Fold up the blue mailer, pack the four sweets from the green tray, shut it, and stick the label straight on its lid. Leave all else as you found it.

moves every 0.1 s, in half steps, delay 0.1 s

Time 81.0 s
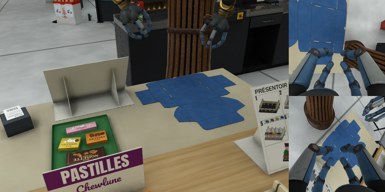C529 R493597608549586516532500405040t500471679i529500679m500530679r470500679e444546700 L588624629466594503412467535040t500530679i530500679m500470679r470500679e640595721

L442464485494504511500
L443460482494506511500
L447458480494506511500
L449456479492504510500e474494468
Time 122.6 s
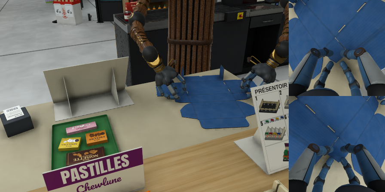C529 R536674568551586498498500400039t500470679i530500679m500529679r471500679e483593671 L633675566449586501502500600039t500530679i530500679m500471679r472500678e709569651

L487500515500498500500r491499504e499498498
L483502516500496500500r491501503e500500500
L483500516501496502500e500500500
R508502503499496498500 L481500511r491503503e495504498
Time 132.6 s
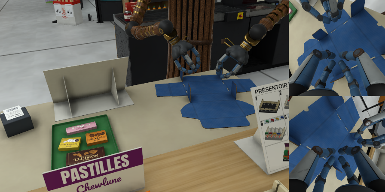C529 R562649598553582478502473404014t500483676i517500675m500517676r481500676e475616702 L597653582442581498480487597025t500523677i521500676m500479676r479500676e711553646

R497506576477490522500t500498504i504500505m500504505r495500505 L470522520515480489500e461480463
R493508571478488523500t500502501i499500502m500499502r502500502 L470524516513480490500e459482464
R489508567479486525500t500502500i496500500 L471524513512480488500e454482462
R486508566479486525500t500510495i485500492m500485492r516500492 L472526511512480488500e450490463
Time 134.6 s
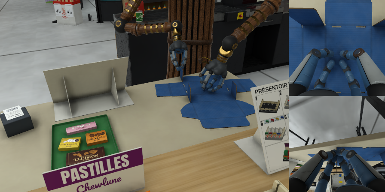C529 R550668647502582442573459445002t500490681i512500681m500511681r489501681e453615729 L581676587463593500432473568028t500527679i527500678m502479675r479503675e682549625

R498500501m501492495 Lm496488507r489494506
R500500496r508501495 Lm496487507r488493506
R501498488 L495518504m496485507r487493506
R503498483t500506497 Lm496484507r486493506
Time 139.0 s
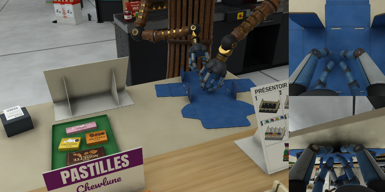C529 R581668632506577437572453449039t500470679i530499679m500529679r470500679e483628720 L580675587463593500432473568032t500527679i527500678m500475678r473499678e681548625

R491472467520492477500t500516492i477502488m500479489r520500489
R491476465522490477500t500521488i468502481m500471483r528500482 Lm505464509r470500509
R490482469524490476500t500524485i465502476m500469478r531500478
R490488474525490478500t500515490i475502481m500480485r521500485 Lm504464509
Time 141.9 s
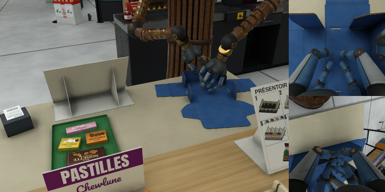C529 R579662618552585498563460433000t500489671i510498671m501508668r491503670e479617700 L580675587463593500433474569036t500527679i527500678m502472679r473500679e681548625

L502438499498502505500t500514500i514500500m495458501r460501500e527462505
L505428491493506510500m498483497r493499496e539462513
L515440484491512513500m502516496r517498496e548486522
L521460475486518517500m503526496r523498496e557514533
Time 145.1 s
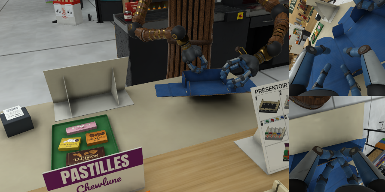C529 R579662618552586498563460433000t500489671i510498671m502509668r491503670e479617700 L601651565415549482487514598064t500542679i542500679m500458679r460493678e708592668

L492488561484506503500r496512501e521520556
L493496562477512504500r495513501e511528559
L494502560473516504500e501538561
L497508556471518504500r495510501e493540556
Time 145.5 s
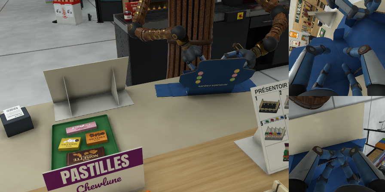C529 R579662618552585498563460433000t500489671i510498671m502509668r491503670e479617700 L601647578413544478493531595064t500542679i542500679m500458679r460500678e713596681

L498512554473520504500r495507501
L499514551475522503500r494506501
L499516551475526503500r494504501
L502520552476528500500
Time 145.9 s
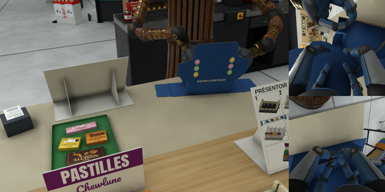C529 R579662618552585498563460433000t500489671i510498671m502509668r491503670e479617700 L601648588410540481504550586064t500542679i542500679m500458679r459504679e712604693

L504522547481526498500r496503501
L503522536488522497500r496502501
L499520522497516497500r496503501e499496489
L492516512502508499500r496505501e500498485
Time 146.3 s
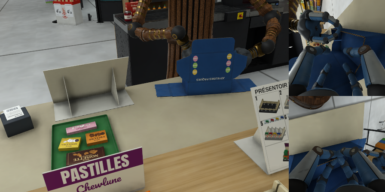C529 R579663618552585498563460433000t500489671i510498671m502509668r491503670e479617700 L602651599408539492521566572064t500542679i542500679m500458679r458500679e711607697

L487514506
L482512504505502502500r496508501
L484512503r495508501
hold
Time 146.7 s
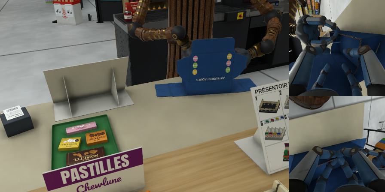C529 R579663618552586498563460433000t500489671i510498671m502509668r491503670e479617700 L601652600409541495525566571063t500540679i542500679m500458679r459498679e712605694

Lr495509500
Lt500502500
hold
Rt500508495i485501490m499486492r514498491 Lt500503500r494510501
Rt500499500i499500500m500499500r501500500 Lt500503501
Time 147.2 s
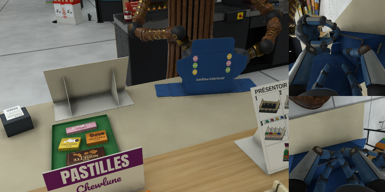C529 R579663618552585498563460433000t500489671i510498671m502509668r491504670e479617700 L600652600409541495526566571063t500541678i542500679m500458679r459498678e711605694

Ri501500500m500500501r499500500
R505538506t500499500i501500500m500501501r498499501 Lt500503501r493510501
R499510507t500499500i502500500m498501502r497499501 L495514502r493510502
R489466505504500505500t500498500i502500500m498502503r497499501 L495516502
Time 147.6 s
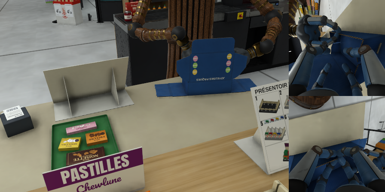C529 R579663618551586498563461433005t500487672i513498672m503511666r490504671e479617700 L600652600409541495526566571064t500542679i542500679m500458679r459499678e712605694

R469436494507504501500t500486503i513501503m498515507r485498504e476474482 L495518502
R441434481509512496500t500478505i522501505m498524508r476497505e467472486 L494520505r491511502
R420454469515518493500t500476506i526501506m499527508r473497506 L494522505
R407470459518522492500t500483504i519501504m499519505r480498504 Lt500503501r490511501
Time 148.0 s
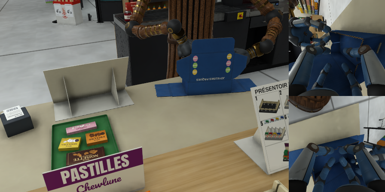C529 R572653616552586499559464428031t500473675i524499675m501524673r476502674e475614698 L600652599409542495526565571063t500541678i542500679m500458679r461499679e712605694

R402478454520524491500i511501502m500511502 L494520505503502507500r490512501
R402480454522526490500t500496501i505501501m500506501r495499501 Lr489512501
R401484457522526490500m500503501e471478494 L495520504t500504501
R400492460521526493500t500499500i502500500r498500501e471476494 Lr488512501
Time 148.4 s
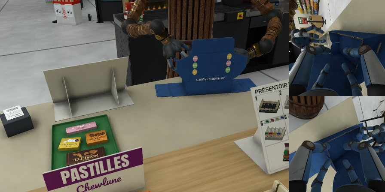C529 R549646605559581502540474412068t500456679i543500679m500543678r457500678e469610698 L599652600410542495527565571063t500541679i542500679m500458679r461499678e712604693

R400506464520528495500e476480496
R404518467520528495500i501500500e480482496 Lt500505502r487513502
R405528471523528496500
R404534473523528498500 Lr486513502
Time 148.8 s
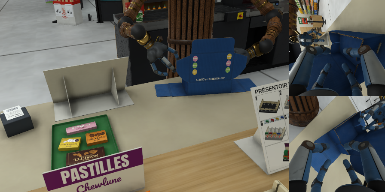C529 R527648597563578502519488403069t500456679i545500679m500544679r456500679e463606697 L599652600410542495527566571064t500541679i542500679m500458679r460499678e712604694

R416550479517524499500 Lt500504501
R435572488511514499500 Lr486513502
R461566496505506502500
R484532499 Lr486513502
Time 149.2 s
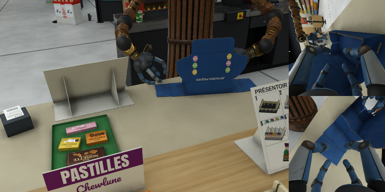C529 R510660593565576503505500400069t500456679i545500679m500544679r455500679e462604696 L599652600410542495527566571064t500542679i542500679m500458679r460499679e712604694

L497522503t500504500r485513502
hold
Lr485514502
R500502500
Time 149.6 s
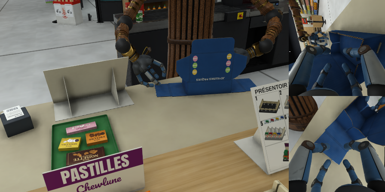C529 R509662593564577503504500400069t500456679i545500679m500544679r455500679e462604695 L599652600410542495527566570063t500541679i542500679m500458679r460499679e712604694

R500506500
R500526500 Lr484514502
R500544500e507500492
R502542499 Lt500505501
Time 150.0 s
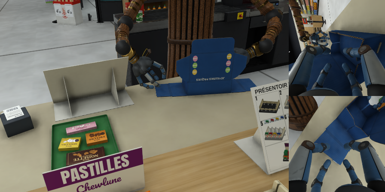C529 R509666593564577503504500400069t500456679i545500679m500544679r455500679e463604695 L599652600410542495527566570064t500541678i542500679m500458679r459500679e712604693

R502526499
R503512501 L497522503
Lt500505502
R507502501 Lr484513502
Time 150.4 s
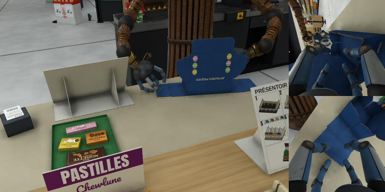C529 R510671593564577503504500400069t500456679i545500679m500544679r457500679e464605694 L599652600410543495527566570064t500541678i542500679m500458679r459500679e712604693

R514502502
R518500501r497500501
R518500501 Lr484513501
R518500501r497499501
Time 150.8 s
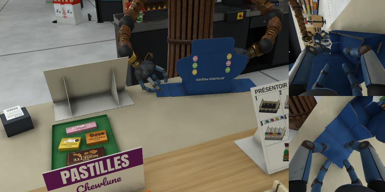C529 R512671593564577502504500400069t500456679i545500679m500544679r457500679e465605695 L599652600410543495527566570064t500542679i542500679m500458679r459500679e712604693

R519500502
R514496502501500493500
R510490502500500487500 Lt500504500
R508486503501500484500r504500499 Lr484513502
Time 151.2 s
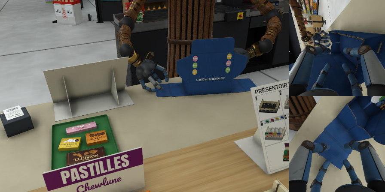C529 R513670593565576502504500400069t500456679i545500679m500544679r449500680e465606695 L599652600410543495527566570065t500542679i542500679m500458679r459500679e712604693

R505482502501498484500r508500498
R505480502499498483500r511500498 Lr483513502
R506478504497498479500r514500497
R509476505497496479500r515500497
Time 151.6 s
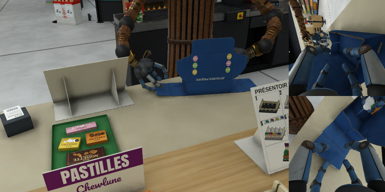C529 R513665593572569502504499400069t500456679i545500679m500544679r446500681e465606695 L599652600410543495527566570064t500542678i542500679m500458679r459500679e712604694

R513476505495494480500r517500496
R519474507494492481500r517500496
R524474509490490483500r514500497
R528472509487488486500r509500499
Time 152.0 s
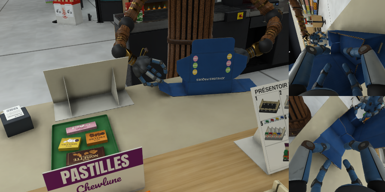C529 R514659594579561503508493401069t500456679i545500679m500544679r460500676e465606695 L599652600410543495527566570064t500542679i542500679m500458679r458500679e712604693

R526472510484488490500r503499501e498504505
R516480506488492492500r495500502e497502503 Lr484513501
R502492504r491500502 Lt500504502
hold
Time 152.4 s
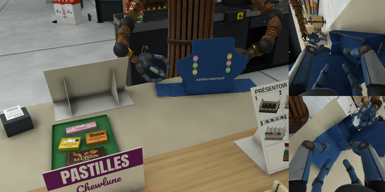C529 R519654595582557503515483403069t500456679i545500679m500544679r463500677e465607697 L599652600410542495527566570064t500542678i542500679m500458679r458500679e712604693

Rr495500501 Lr484513502
Rr497500501
hold
R502500499
R503500497
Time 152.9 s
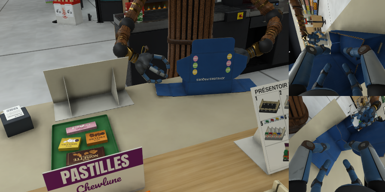C529 R518654596583556503515483402069t500456679i545500679m500544679r456500679e465608697 L599652600410543495527566570065t500542679i542500679m500458679r458500679e712604693

Lt500503500
R500500500
Lr485513502
hold
R492506502505502506500t500505500i495500500m500494500r506500500 Lt500503501
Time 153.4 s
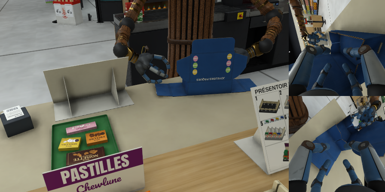C529 R519654595583556503515483402069t500456679i545500679m500544679r455500679e465607697 L599652600410543495527566570064t500542679i542500679m500458679r458500679e712604694

R479518503511508515500t500511500i489500500m500489500r511500500
R469528505514514522500t500512500i488500500m500488500r512500500
R468530506513514525500t500507500i492500500m500497500r507500500
R471534504513512523500t500508497i488500495m500487495r513500495 Lr486513501
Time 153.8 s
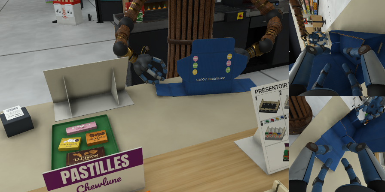C529 R513659596576565502509493401048t500467679i535500679m500534679r466500679e464607698 L599652600410543495527566570064t500542679i542500679m500458679r458500679e712604694

R474540501509508520500t500502500i498500500m500497500r502500500
R480544500504504518500t500504499i494500498m500493498r506500498
R489542501501500513500t500513494i482500491m500482491r518500491
R496536502501500506500t500501500i500500501m500499500r501500500e500498496
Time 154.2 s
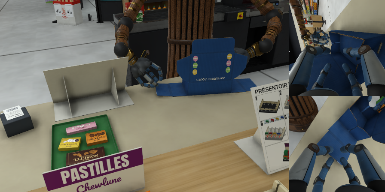C529 R508668596566575502504500400036t500472678i527500677m500527677r473500677e463607698 L599652600410543495527566570064t500542679i542500679m500458679r458500679e712604694

R500528500t500505498i492500497m500491497r508500497
R504518500499500503500t500492504i511500506m500511506r488500506
R514506502
R519500502t500494503r491500504
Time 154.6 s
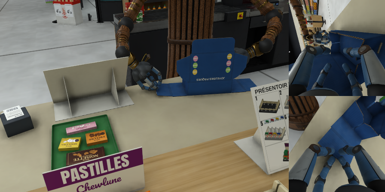C529 R508674596564577503504500400029t500474677i524500676m500523676r476500676e464607698 L599652600410543495527566570064t500542679i542500679m500458679r458500679e712604693

R521500502r495500502
R516498501
R513492500r498500501
R512486501
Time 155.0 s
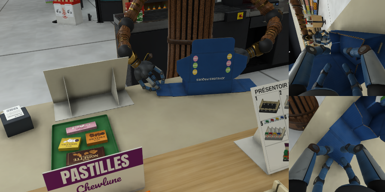C529 R511673596563577502504500400039t500470679i529500679m500529679r468500679e464608698 L599652600410543495527566570064t500542679i542500679m500458679r458500679e712604693

R512482501500500500500r503500500
R512480501499500503500r506501499
R516476501499500507500r508501498
R523474503500500515500r509501498
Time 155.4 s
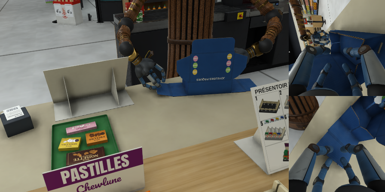C529 R512669596561579502504499400039t500470679i529500679m500529679r464500681e464608699 L599652600410543495527566570064t500542679i542500679m500458679r459500679e712605694

R529476502499500522500r510500497
R533478500499498527500r510500497 Lr486514502
R536478501500498529500r511500497e498480477 Lt500502500
R538482502501500530500r510501497e501478473
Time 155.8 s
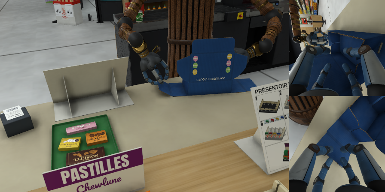C529 R516663596545589501504499400039t500470679i529500679m500529679r467499680e463606698 L599652600410542494527566570064t500542679i542500679m500458679r458500679e712605694

R541486503499500531500r510501497e507480468
R541490503499498531500
R543494502499498531500
R544496504499498531500
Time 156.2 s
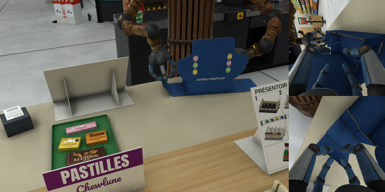C529 R522660597520598500504499400039t500470679i529500679m500529679r471500678e463601691 L599652600410542494527567570064t500542679i542500679m500458679r458500679e712604694

R546498503501498530500
R538500502500500524500r504501499 Lt500503501
Rr502501500
R507504501501500502500r500501500
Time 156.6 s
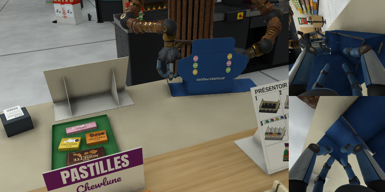C529 R529658597500600499504499400039t500470679i530500679m500529679r476500677e469597682 L599652600410542495527566570064t500542679i542500679m500458679r459500679e712604694

Rr498501501
Rr497501502
Rr497501502 Lr486514501
Rr497502502
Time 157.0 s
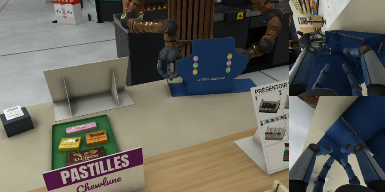C529 R529658597499600500504500400039t500470679i529500679m500529679r474500677e469596681 L599652600410542495527566570064t500542679i542500679m500458679r459500679e712604694

Rr497502502
hold
hold
hold
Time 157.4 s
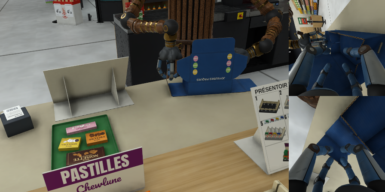C529 R529658597499600500504500400039t500470679i529500679m500529679r470500679e469596681 L599652600410542495527566570064t500542679i542500679m500458679r459500679e712604694

hold
R487490501501500482500t500495500i506500500m500506500r494501500
R474474501501498469500t500489500i511500500m500512500r487501500
R465470501499496465500t500486500i514500500m500514500r483501499 Lt500503501
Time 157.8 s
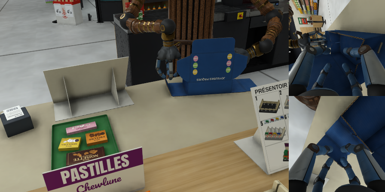C529 R528657597504600500504500400042t500469679i531500679m500530679r468501680e468597683 L599652600410542495527566570064t500542679i542500679m500458679r459500679e712604694

R467476500498492468500r485501499e467508535
R470492501495484474500r495499500e473506528 Lr485514501
R475506498491476480500r501499500
R478514501489470485500r504499500
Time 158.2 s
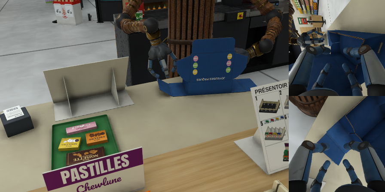C529 R521653597528596499514495401069t500455679i544500679m500544679r452501679e461599691 L599652600410543495527566570064t500542679i542500679m500458679r459500679e712604694

R478516501487470486500 Lr485514502
R478516501487472486500
R478516499487472486500
R478516499487470486500 Lr485514502
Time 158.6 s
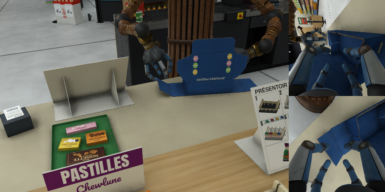C529 R517656597539592498535483408069t500455679i545500679m500544679r455500679e458602696 L599652600410542495527566570064t500542679i542500679m500458679r459500679e712605694

R478516501487470486500
R478516501487470486500
R478516501487472486500e494496501
R478516499487472486500
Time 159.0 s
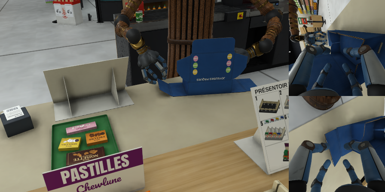C529 R513659597548588499551471419069t500455679i545500679m500544679r455500679e457603699 L599652600410542494527566570064t500542679i542500679m500458679r458500679e712605694

R478514499490472487500
R489508501494484492500
R498502501497496497500
hold
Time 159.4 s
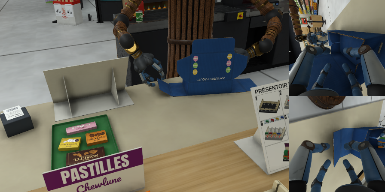C529 R509662597556583502561460432069t500455679i545500679m500544679r455500679e456602698 L599652600410543494527566570064t500542679i542500679m500458679r458500679e712604694

hold
R507528501501500488500
R513552500503500477500 Lr486515501
R527544501501500478500 Lt500502501
